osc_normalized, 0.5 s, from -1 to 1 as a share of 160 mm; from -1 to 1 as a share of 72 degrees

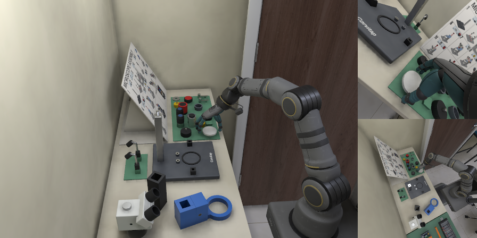R 340 -402 844, 0 0 -100, 100 0 0, 72, tips 13 -3 104, 18 81 105, 3 81 105. Base. Camera 509 605 1597, -4 -82 -57, -100 6 -2

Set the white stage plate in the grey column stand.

[0.000, 0.000, 0.000, 0.000, 0.000, 0.000, 0.04, 0.000, 0.061, 0.001, 0.000, -0.088, 0.004, 0.000, -0.088, 0.000, 0.000, 0.000, 0.000]
